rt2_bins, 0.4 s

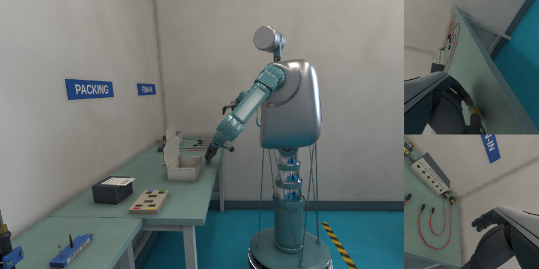R 480 -480 221, 23 -39 -89, 94 -17 31, 96, tips 15 -12 123, 21 106 124, 4 106 125. L 440 136 14, 42 23 -88, -51 86 -2, 9, tips 17 -29 107, 18 -62 108, 7 -44 63. Base. Camera -105 1388 421, 40 -90 -17, -92 -40 -6

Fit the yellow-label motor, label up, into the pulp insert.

0 128 128 128 128 128 128 0 128 128 128 128 128 128 128 128 128 133 116 129 104 166 165 255 128 128 128 128 128 128 128 128 128 128 128 128
